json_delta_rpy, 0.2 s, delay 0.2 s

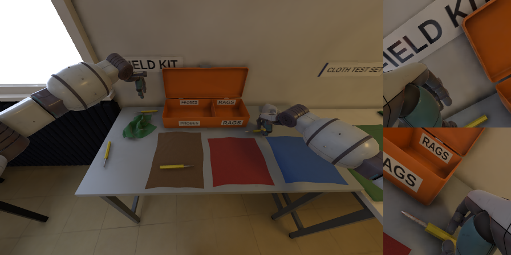R 780 -425 830, 1 0 -100, 100 7 0, 2, tips 24 41 133, 27 72 135, 9 55 81. L 937 301 1003, 10 1 -100, -99 -9 -10, 32, tips 22 -32 153, 29 -84 155, 6 -84 154. Base. Head 0 45. Camera 196 0 1447, 71 0 -71, 0 -100 0

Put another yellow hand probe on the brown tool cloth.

{"right": {"position": {"x": 0.2, "y": -0.1, "z": 7.2}, "grip": 0.00}}
